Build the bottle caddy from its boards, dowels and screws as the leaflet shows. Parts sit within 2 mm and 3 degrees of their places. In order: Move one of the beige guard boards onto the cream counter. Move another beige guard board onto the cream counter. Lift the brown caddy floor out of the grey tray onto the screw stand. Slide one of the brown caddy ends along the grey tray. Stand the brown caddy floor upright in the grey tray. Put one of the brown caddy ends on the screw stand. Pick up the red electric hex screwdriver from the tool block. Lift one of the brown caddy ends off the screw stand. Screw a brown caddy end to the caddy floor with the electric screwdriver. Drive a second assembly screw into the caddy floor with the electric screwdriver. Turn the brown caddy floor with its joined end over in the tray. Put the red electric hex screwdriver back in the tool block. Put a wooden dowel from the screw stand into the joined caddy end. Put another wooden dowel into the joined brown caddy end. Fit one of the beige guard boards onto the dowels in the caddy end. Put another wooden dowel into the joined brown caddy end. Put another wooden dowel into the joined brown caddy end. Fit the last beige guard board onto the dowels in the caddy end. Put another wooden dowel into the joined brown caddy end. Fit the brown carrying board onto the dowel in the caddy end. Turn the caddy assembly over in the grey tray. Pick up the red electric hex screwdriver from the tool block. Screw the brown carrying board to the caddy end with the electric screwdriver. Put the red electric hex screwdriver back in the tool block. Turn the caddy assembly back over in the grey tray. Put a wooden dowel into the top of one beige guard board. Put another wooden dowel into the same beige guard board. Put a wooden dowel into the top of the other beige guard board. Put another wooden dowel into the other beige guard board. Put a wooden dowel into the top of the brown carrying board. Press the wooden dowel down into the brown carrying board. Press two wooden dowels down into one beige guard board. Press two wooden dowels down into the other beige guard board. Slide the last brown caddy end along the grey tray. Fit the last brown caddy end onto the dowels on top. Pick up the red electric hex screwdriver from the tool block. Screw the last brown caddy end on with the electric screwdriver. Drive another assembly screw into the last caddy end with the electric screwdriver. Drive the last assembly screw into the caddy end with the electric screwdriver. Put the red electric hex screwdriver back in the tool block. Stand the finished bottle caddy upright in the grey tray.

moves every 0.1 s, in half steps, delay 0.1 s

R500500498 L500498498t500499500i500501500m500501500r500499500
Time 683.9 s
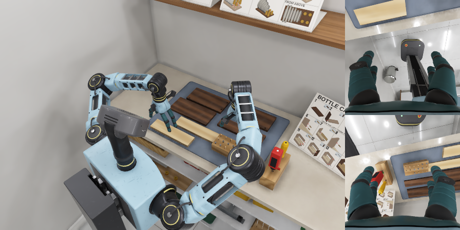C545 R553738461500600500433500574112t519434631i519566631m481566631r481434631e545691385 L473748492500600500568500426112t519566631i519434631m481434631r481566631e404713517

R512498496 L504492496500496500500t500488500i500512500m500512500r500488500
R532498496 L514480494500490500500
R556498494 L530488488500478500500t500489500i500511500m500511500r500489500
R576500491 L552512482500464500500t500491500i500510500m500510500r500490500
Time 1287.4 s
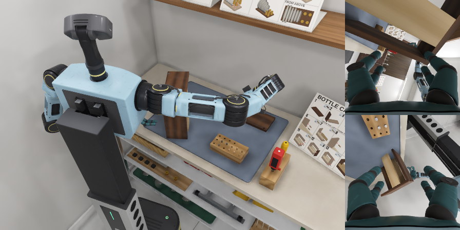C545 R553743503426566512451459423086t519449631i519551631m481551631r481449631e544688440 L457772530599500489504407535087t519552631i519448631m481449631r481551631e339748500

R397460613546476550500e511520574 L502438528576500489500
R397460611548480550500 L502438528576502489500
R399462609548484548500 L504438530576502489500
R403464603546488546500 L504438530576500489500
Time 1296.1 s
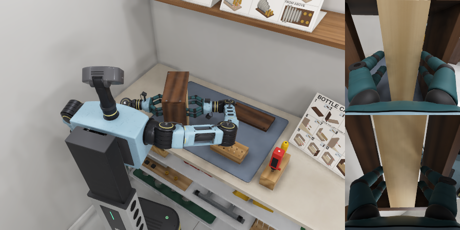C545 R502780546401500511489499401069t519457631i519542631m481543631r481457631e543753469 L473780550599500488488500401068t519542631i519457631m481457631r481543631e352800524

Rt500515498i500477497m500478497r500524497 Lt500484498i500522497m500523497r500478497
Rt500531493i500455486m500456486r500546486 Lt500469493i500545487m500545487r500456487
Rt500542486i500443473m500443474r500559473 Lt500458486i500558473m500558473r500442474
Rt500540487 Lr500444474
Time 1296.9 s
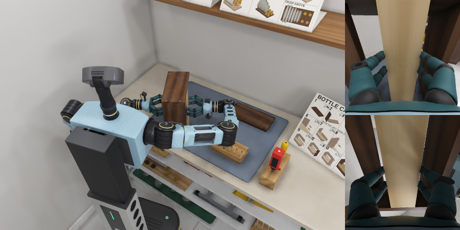C545 R502780546401500512488499401062t519461630i519539631m481539631r481461631e543753469 L473780550599500488488500401062t519539630i519460631m481460631r481539631e352800524

L498498500500500500500
hold
hold
hold
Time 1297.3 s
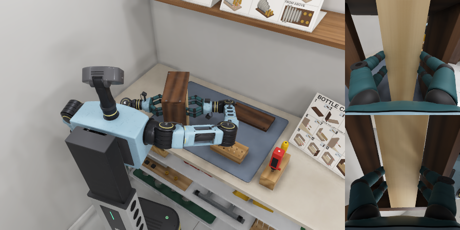C545 R502780546401500512488499401062t519461630i519539631m481540631r481461631e543753469 L473780550599500488488500401062t519539630i519460631m481460631r481539631e352800524

hold
hold
hold
hold
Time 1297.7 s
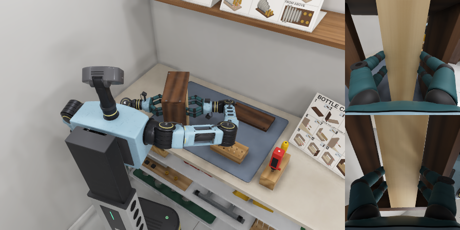C545 R502780546401500512488499401062t519461630i519539631m481540631r481461631e543753469 L473780550599500488488500401062t519539630i519460631m481460631r481539631e352800524

R498488498 L496488498
R498476498498500500500 L496476500498500500500
R498456500490500500500 L496458502490500500500
R496442500478502502500 L496442504478502502500
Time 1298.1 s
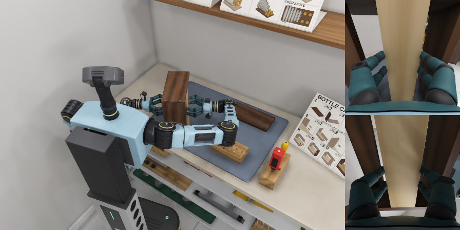C545 R503779546401500512488499401062t519461630i519539631m481540631r481461631e543752469 L473779550599500488488499401062t519539630i519460631m481460631r481539631e352800524

R496430500464502504500 L496430506462504504500
R496426504452504506500 L496426510452504506500
R498434506444504508500 L498434512444504508500
R498444506442504510500 L498444514442504508500
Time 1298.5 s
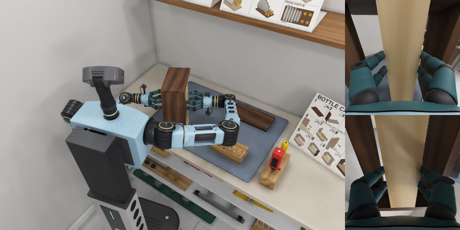C545 R502769547401500514487480403062t519461630i519539631m481539631r481461631e544748466 L473769552599500486486480403062t519539630i519460631m481460631r481539631e355799529

R498458506442504510500 L498458514440504508500e528496516
R496468506442504510500 L498468514442504508500
R496478506442504510500 L496480512442504508500
R496486506442504510500 L496488512442504510500
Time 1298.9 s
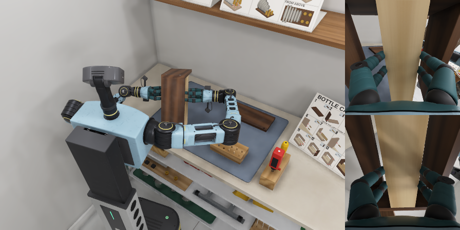C545 R503761549401500517486447416062t519461630i519539631m481539631r481461631e545745465 L474761554599500483486447416062t519539630i519460631m481460631r481539631e359798533

R496498506442504510500e500492506 L496500514442504510500
R498508506442504512500 L498510514442504510500
R498522508442506512500 L498522514442504512500
R498530508442506512500 L498530514442504512500
